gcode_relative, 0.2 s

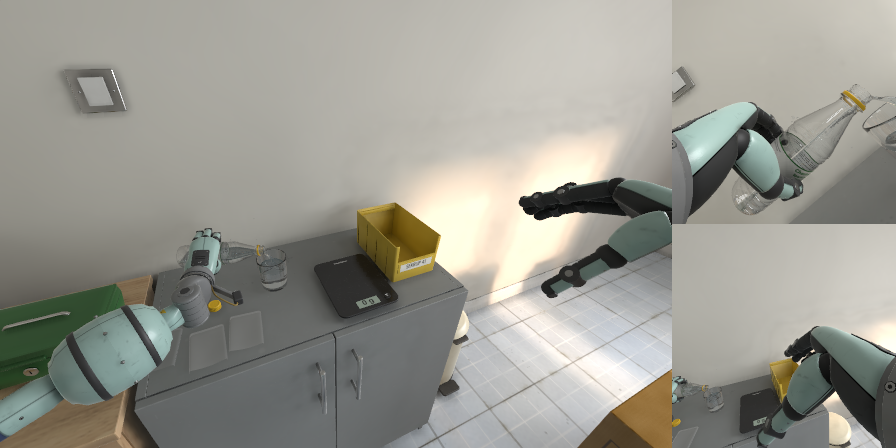R 467 -79 374, 14 73 -66, 93 14 35, 96, tips 15 -12 123, 21 106 124, 4 106 125, -13 107 122. L 563 551 117, 60 52 -60, -54 -29 -79, 52, tips 16 -13 124, 21 -80 125, 4 -81 125, -12 -79 121. Camera 132 35 552, 80 33 -50, 38 -92 -1

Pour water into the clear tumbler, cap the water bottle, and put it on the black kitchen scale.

T2 G91 G1 X-0.1 Y-0.4 Z-10.7 A-6.1 B-3.0 C0.6 S37.0
